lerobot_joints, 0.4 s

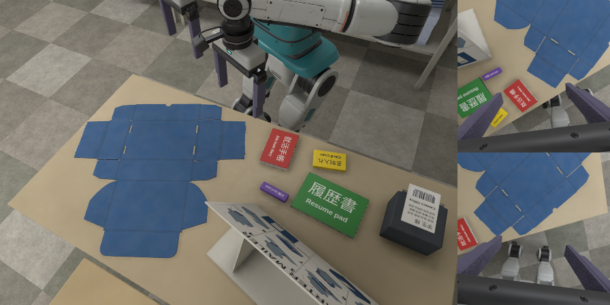R joints 109 8 -83 79 -73 103 -106, 440 12 280, 0 0 -100, 0 -100 0, 128. L joints 123 51 -106 101 -68 96 -132, 440 261 253, 0 -1 -100, 0 -100 1, 128. Torso joints 340. Base. Camera 770 699 823, -30 -47 -83, -79 61 -6
{"right_j1.pos": 108.9, "right_j2.pos": 7.6, "right_j3.pos": -83.0, "right_j4.pos": 78.8, "right_j5.pos": -73.1, "right_j6.pos": 102.6, "right_j7.pos": -105.8, "right_grip.pos": 100, "left_j1.pos": 122.8, "left_j2.pos": 51.5, "left_j3.pos": -106.1, "left_j4.pos": 101.4, "left_j5.pos": -68.2, "left_j6.pos": 95.7, "left_j7.pos": -131.6, "left_grip.pos": 100, "t1.pos": 340.4, "forward.pos": 0.0, "left.pos": 0.0, "turn_left.pos": 0.0}

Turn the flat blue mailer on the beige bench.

{"right_j1.pos": 109.0, "right_j2.pos": 7.7, "right_j3.pos": -82.9, "right_j4.pos": 79.0, "right_j5.pos": -73.0, "right_j6.pos": 102.6, "right_j7.pos": -105.6, "right_grip.pos": 100, "left_j1.pos": 122.9, "left_j2.pos": 51.6, "left_j3.pos": -106.1, "left_j4.pos": 101.5, "left_j5.pos": -68.2, "left_j6.pos": 95.7, "left_j7.pos": -131.5, "left_grip.pos": 100, "t1.pos": 340.4, "forward.pos": 64.1, "left.pos": 2.0, "turn_left.pos": 4.2}
